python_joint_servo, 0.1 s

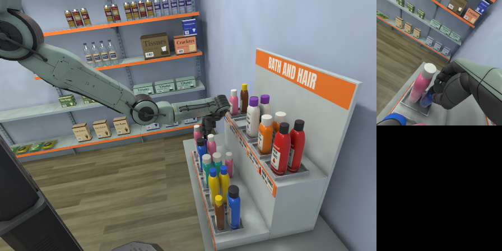R joints 25 37 46 38 -82 -76, 677 -135 147, -10 9 -99, 66 75 0, 25, tips 20 34 148, 32 78 150, 8 77 150, -13 49 70. Torso joints 840. Base. Camera -33 -722 748, 60 62 -50, 66 -74 -12
arm.servo_j([0.441, 0.654, 0.811, 0.666, -1.428, -1.333])
arm.gripper.move(0.025)
arm.move_thumb(0.020, 0.034, 0.148)
arm.move_index(0.032, 0.078, 0.150)
arm.move_middle(0.008, 0.077, 0.150)
arm.move_ring(-0.013, 0.049, 0.070)
torso.move(0.840)
base.move(0.000, 0.000, 0.000)

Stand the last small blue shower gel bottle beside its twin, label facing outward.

arm.servo_j([0.450, 0.607, 0.962, 0.654, -1.464, -1.209])
arm.gripper.move(0.010)
arm.move_thumb(0.023, 0.063, 0.138)
arm.move_index(0.029, 0.061, 0.144)
arm.move_middle(0.008, 0.062, 0.143)
arm.move_ring(-0.013, 0.050, 0.068)
base.move(0.000, 0.000, -0.001)
